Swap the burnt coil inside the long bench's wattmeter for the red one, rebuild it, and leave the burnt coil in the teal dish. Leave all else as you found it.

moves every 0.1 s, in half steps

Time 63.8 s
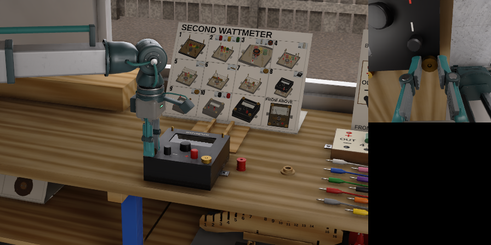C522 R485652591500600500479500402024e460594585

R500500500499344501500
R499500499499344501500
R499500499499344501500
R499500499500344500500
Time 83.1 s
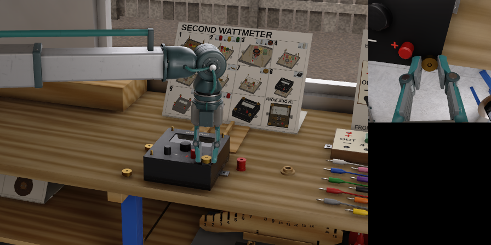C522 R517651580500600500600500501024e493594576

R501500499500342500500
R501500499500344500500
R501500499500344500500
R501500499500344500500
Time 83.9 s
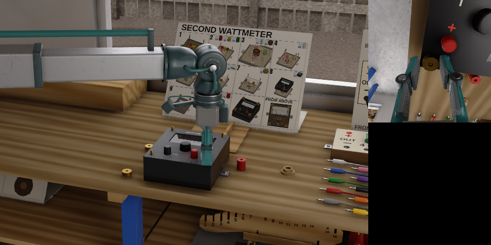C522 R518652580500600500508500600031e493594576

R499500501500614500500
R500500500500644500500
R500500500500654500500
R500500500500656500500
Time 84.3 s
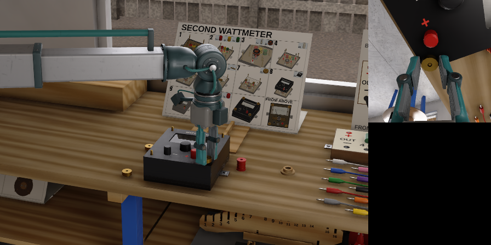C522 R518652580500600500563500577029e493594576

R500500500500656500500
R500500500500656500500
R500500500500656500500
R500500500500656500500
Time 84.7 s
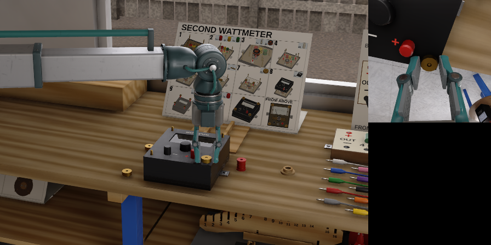C522 R518652580500600500599500488029e493594576

R500500500500656500500
R500500500500656500500
R500500500500656500500
R500500500500658500500
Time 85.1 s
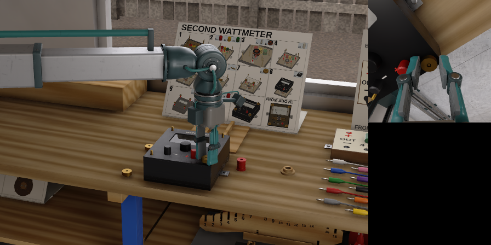C522 R517652580500600500552500415029e493594576

R500500500500658500500
R500500500500656500500
R500500500500656500500
R500500500500656500500
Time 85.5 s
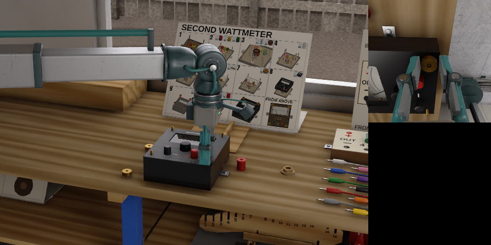C522 R517652580500600500477500403029e493594576

R500500500500656500500
R500500500500656500500
R500500500500656500500
R500500500499656499500
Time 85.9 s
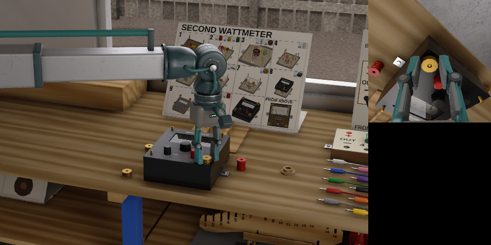C522 R518652580500600500405500468029e493594576

R500500500499656499500
R500500500499656499500
R500500500500658500500
R500500500501658499500
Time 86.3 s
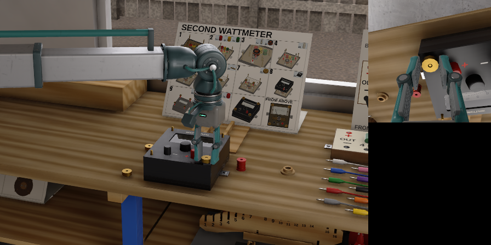C522 R518652580500600499410500544029e493594576

R500500500501630499484
R500500500500582500500
hold
hold
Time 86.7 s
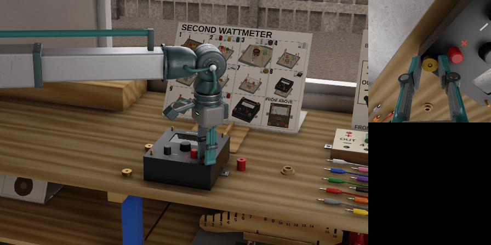C522 R517652580500600500459500591024e493594576

hold
hold
hold
hold
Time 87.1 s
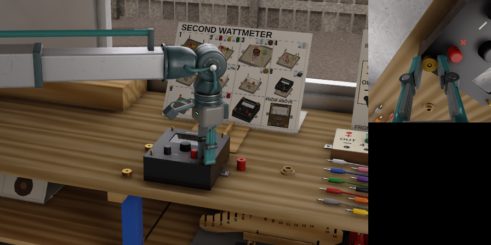C522 R517652580500600500460500592023e493594576

hold
hold
R501500499500450500500
R501500499500400500500
R501500499500360500500
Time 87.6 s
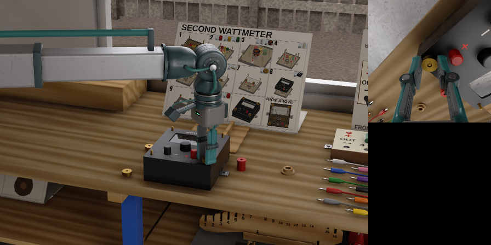C522 R517652580500600500441500581023e493594576

R501500499500346500500
R501500499500344500500
R501500499500342500500
R501500499500342500500
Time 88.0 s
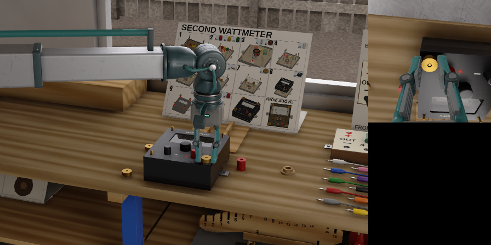C522 R517651580500600500400500507023e493594576

R501500499500342500500
R501500499500342500500
R501500499500342500500
R501500499499342501500
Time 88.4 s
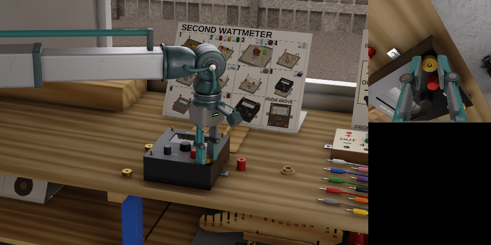C522 R517651580500600500432500426023e493594576

R501500499499342501500
R501500499499342501500
R501500499500342500500
R501500499500342500500
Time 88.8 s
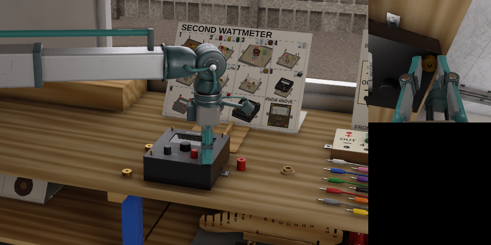C522 R517651580500600500504500400023e493594576

R501500499500342500500
R501502499500340500500
R501502499500340500500
R501502499500342500500
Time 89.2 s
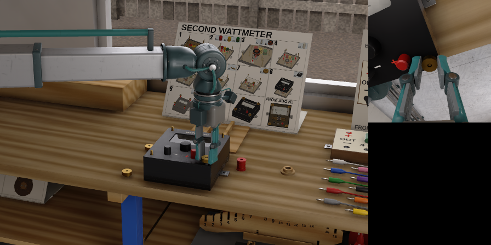C522 R517651580500600500581500441023e493594576

R501502499500342500500
R501502499500342500500
R501502499500342500500
R501502499500342500500
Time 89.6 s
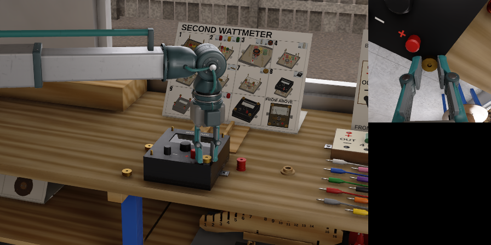C522 R517651580500600500593500537023e493594576

R500502500500344500500
R500502500500344500500
R500502500500350500510
R500502500500388500507
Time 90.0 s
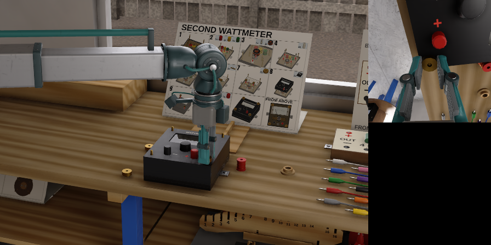C522 R518651580500600500529500596022e493594576

R500502500500442500500
R500500500500522500500
R500500500500588500500
R500500500500634500500
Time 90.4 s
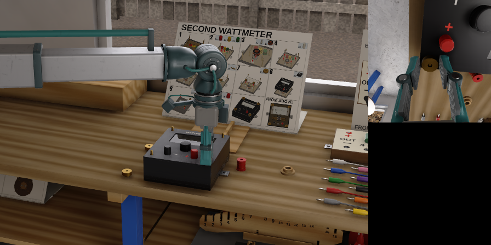C522 R518652580500600500523500597029e493594576

R500500500500650500500
R500500500500656500500
R500500500500656500500
R500500500499656499500
